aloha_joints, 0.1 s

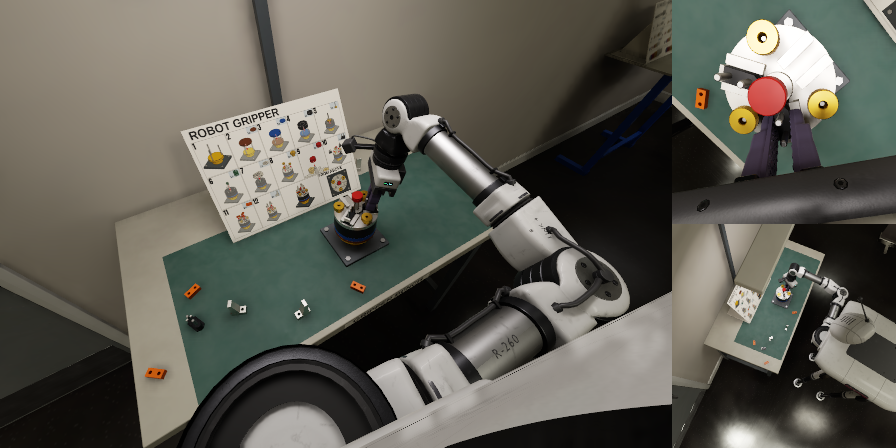R joints 89 86 -80 103 99 -97 -55, 638 -267 990, 1 20 -98, 94 -34 -6, 13. Torso joints 686. Base. Head -21 51. Camera 241 -27 1472, 59 -22 -78, -36 -93 0
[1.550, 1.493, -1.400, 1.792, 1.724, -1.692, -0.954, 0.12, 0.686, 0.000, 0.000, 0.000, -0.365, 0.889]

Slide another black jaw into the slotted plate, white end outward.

[1.548, 1.493, -1.400, 1.794, 1.725, -1.690, -0.949, 0.26, 0.686, 0.000, 0.000, 0.000, -0.364, 0.889]
